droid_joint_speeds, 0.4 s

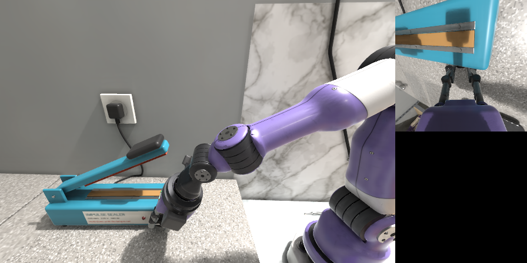R joints -50 10 114 13 31 86, 277 251 39, 42 20 -89, -61 -67 -43, 22. Camera 68 337 351, 67 -62 -41, -68 -73 0

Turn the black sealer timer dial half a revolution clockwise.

[0.04, -0.25, 0.65, -0.12, -1.01, 0.18, 0.80]
